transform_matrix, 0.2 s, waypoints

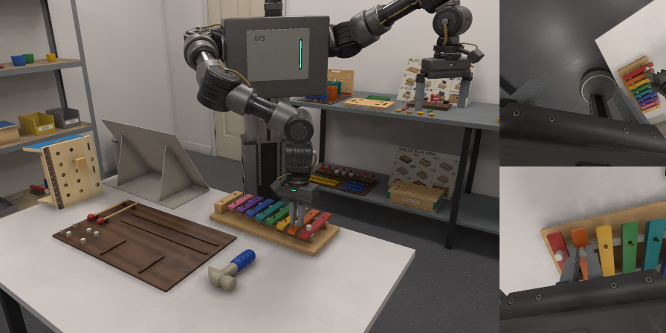R 507 -22 75, 0 0 -100, -69 -72 0, 14. L 537 353 401, 0 0 -100, 0 -100 0, 110. Base. Camera 1507 -284 643, -93 12 -36, 14 99 -3
right matrix: 0.723 -0.691 -0.001 0.507 -0.691 -0.723 -0.002 -0.022 0.000 0.002 -1.000 0.075; gripper: 0.014
left matrix: 1.000 0.000 -0.001 0.537 0.000 -1.000 0.000 0.353 -0.001 0.000 -1.000 0.401; gripper: 0.110
base: 0.000 0.000 0.000

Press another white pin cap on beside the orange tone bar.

right matrix: 0.723 -0.690 0.002 0.507 -0.690 -0.723 -0.002 -0.022 0.003 0.000 -1.000 0.077; gripper: 0.024
left matrix: 1.000 0.000 0.000 0.537 0.000 -1.000 0.000 0.354 0.000 0.000 -1.000 0.401
